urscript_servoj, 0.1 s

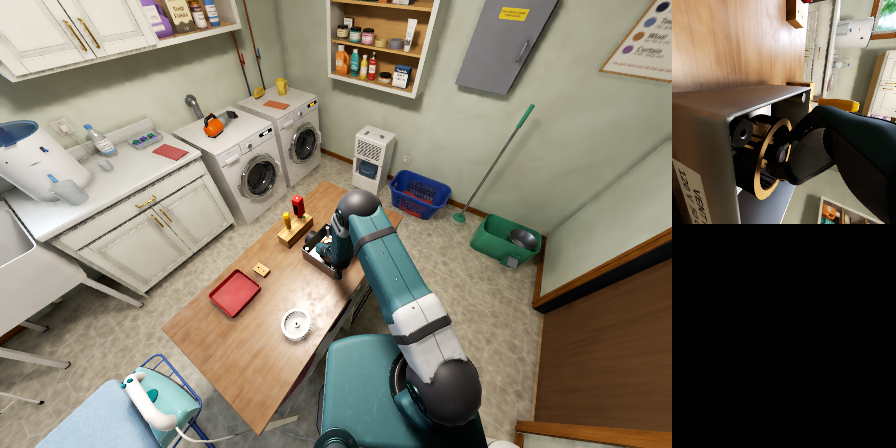R joints -27 67 105 -44 -63, 587 241 76, 65 -27 -71, 30 95 -9, 13, tips 16 28 124, 15 67 125, 7 45 64. Torso joints 869. Base. Camera 16 178 955, 63 4 -78, 6 -100 0
servoj([-0.4684, 1.1698, 1.8333, -0.7653, -1.1046])
rq_move(221)
set_thumb([0.016, 0.028, 0.124])
set_index([0.015, 0.067, 0.125])
set_middle([0.007, 0.045, 0.064])
set_torso([0.869])
set_base([0.000, 0.000, 0.0000])

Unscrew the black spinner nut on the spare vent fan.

servoj([-0.4649, 1.1558, 1.8196, -0.6973, -1.0403])
rq_move(217)
set_thumb([0.016, 0.026, 0.124])
set_index([0.015, 0.068, 0.125])
set_base([0.000, 0.000, -0.0005])
